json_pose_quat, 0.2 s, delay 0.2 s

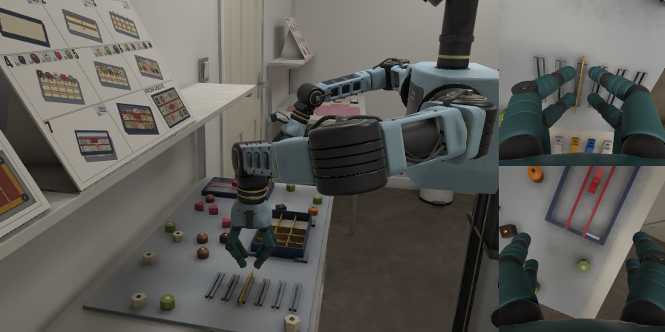R 462 -314 944, 38 18 -91, 42 -91 0, 112, tips 19 -66 131, 19 66 131, -19 66 131, -19 -66 131. L 432 214 890, 0 0 -100, -99 -14 0, 14, tips 19 15 131, 19 -15 131, -19 -15 131, -19 15 130. Base. Camera 250 999 1364, 22 -92 -32, -97 -23 1
{"right": {"position": [0.462, -0.314, 0.944], "rotation": [0.047, -0.953, -0.210, -0.211], "gripper": 0.112, "thumb": [0.019, -0.066, 0.131], "index": [0.019, 0.066, 0.131], "middle": [-0.019, 0.066, 0.131], "ring": [-0.019, -0.066, 0.131]}, "left": {"position": [0.432, 0.214, 0.890], "rotation": [0.000, 0.755, -0.656, 0.002], "gripper": 0.014, "thumb": [0.019, 0.015, 0.131], "index": [0.019, -0.015, 0.131], "middle": [-0.019, -0.015, 0.131], "ring": [-0.019, 0.015, 0.130]}, "base": [0.000, 0.000, 0.000]}

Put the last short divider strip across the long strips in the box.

{"left": {"position": [0.432, 0.231, 0.877], "rotation": [-0.001, 0.706, -0.709, -0.001], "ring": [-0.019, 0.016, 0.131]}}
